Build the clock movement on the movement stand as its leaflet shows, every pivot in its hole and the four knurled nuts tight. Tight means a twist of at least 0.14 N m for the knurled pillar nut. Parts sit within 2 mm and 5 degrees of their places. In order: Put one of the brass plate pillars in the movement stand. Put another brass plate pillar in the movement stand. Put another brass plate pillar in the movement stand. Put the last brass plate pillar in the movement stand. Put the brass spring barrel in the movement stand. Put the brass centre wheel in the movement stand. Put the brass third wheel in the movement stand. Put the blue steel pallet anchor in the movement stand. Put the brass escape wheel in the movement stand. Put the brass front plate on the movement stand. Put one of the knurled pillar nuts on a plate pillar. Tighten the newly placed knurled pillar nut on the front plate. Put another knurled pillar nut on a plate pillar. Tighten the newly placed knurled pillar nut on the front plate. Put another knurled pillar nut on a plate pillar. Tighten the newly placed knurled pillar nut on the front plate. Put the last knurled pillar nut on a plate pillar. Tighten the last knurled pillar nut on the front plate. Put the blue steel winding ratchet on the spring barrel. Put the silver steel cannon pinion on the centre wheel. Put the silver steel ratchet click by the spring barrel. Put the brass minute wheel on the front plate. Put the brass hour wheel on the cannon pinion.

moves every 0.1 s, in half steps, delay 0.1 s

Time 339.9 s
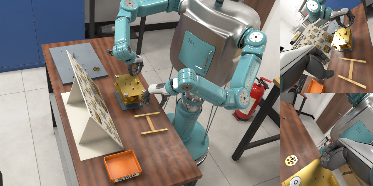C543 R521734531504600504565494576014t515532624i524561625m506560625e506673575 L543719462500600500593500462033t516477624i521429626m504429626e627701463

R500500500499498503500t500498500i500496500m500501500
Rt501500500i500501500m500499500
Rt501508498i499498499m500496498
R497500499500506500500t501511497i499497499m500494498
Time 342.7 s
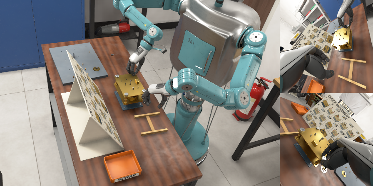C543 R521734532496600497415495448008t515535624i524559625m505558625e497673600 L543719462500600500593500462033t516477624i521429626m504429626e627701463

R499500498501524502500t500501500i500499500m500499500
Rt500499500i500501500m500501500
R500500500t501499500i500502500m500502500
Rt501499500i500503500m500502500
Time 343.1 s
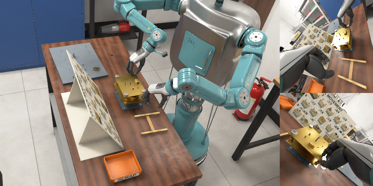C543 R521734531495600497410495457013t514532624i524561625m505560625e498673596 L543719462500600500593500462033t516477624i521429626m504429626e627701463

Rt501498500i500503500m500503500
Rt501498499
Ri500501500
Rt500499500m500503500
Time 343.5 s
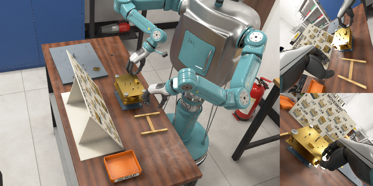C543 R521734531495600498410495457017t515531623i524563625m505562625e498673596 L543719462500600500593500462033t516477624i521429626m504429626e627701463

Rt500499501i500501500m501503500
R500500500500490500500t500499501
R498500501500470500500
R498500501500444500500t500499500
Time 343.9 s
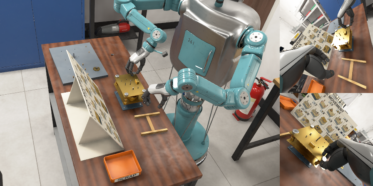C543 R521734531496600497417495444020t515529624i524564625m506565625e497673599 L543719462500600501593500462033t516477624i521429626m504429626e627701463

R499502503502416499500e489482593
R499502503500400500500
R499500503499396498500e501476597
R499500503499402498500e505464565
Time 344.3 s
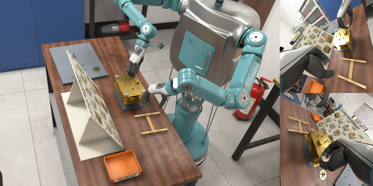C543 R521735532498600497465496406021t515529624i524564625m506565625e496669618 L543719462500600500593500462033t516477624i521429626m504429626e627701463

R498498501499420498500
R497498499499438498500e504460505
R497500499499444498500
R497500499498446501500
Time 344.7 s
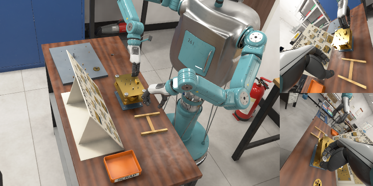C543 R521735532501600496515496401021t515529624i524564625m506565625e497660621 L543719462500600500593500462033t516477624i521429626m504429626e627701463

R497498499498448501500e498508496
R497500499500448500500e496540495
R500502500502448499500e495554493
R500500500500442500500e496558484
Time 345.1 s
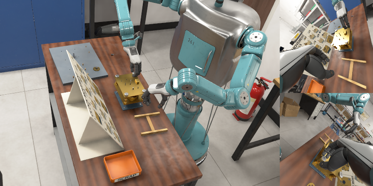C543 R521734532502600496551496414021t515529624i524564625m506565625e496665620 L543719462500600500593500463033t516477624i521429626m504429626e627701463

R500502500500420500500
R499500498500402500500
R500498496499392498500
R501500497500390500500
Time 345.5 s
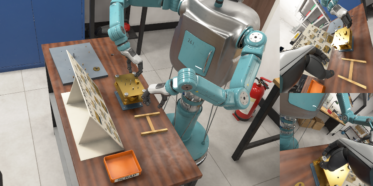C543 R521734531505600498596494473021t515529624i524564625m506565625e496675607 L543719462500600500593500463033t516477624i521429626m504429626e627701463

R501502497501390502500e521504388
R499502498501392502500
R498502496501392502500e534486393
R501502497501398502500t500503500i500498500m500496500
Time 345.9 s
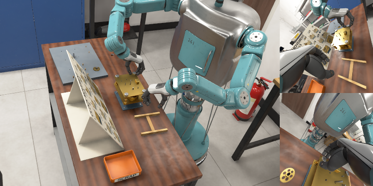C543 R521734531506600501591494540020t516529624i524564625m506565625e501675585 L543719462500600500593500463033t516477624i521429626m504429626e627701463

R499502498502418504500t499504500i500497500m500495500
R500502500502442504500i500497500m500495500
R498502501502470504500t499503500i500496500m500495500
Rt499498500m501500500
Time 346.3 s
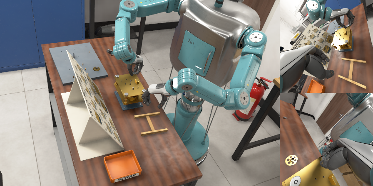C543 R521734531504600503565495575013t516532624i524561625m506560626e506674576 L543719462500600500593500462033t516477624i521429626m504429626e627701463

Ri500498500
R497502499501500502500t500505498i499499499m500496498
Rt501513497i499496499m499492497
Rt502518494i498493497m499489495
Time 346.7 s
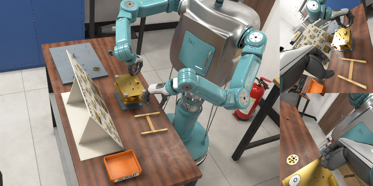C543 R521734531504600504565495576012t515534623i524560625m507560625e506674576 L543719462500600500593500462033t516477624i521429626m504429626e627701463

R500500500500506500500t502516495e499492503
R500500500500526500500i498492498
R498500501500552500500m499490496
R499500503500580500500
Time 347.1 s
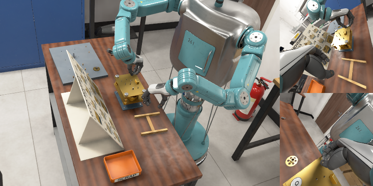C543 R521734531504600503578495562011t516534624i523560625m507559625e504674579 L543719462500600500593500462033t516477624i521429626m504429626e627701463

R499500503500598500500e465502583
R499500503500606500500
R499500503500608500500e470494607
R499500503497610499500
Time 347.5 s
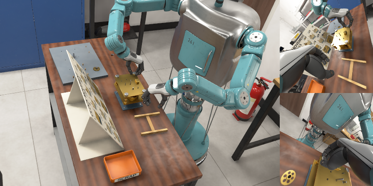C543 R521734531504600500598496483010t516534624i523560625m506559625e498674598 L543719462500600501593500462033t516477624i521429626m504429626e627701463

R499500503497608499500e486486609
R499500503500606500500
R499500503500600500500e501464575
R501500502497584499500
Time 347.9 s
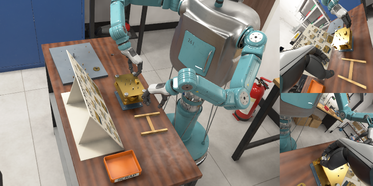C543 R521734531502600497567496425010t516534624i523560626m506559625e496669617 L543719462500600501593500462033t516477624i521429626m504429626e627701463

R501500502497568499500e505458528
R501500502500560500500
R501500502500558500500e502488516
R503502501500560500500
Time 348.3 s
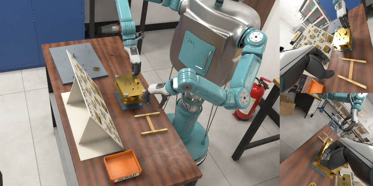C543 R521734532501600496521496402010t516534624i523560626m506558625e496663622 L543719462500600501593500462033t516477624i521429626m504429626e627701463

R503502501500564500500
R503500501500566500500t499515495i499492497
R503500501500580500500
R502500499500596500500
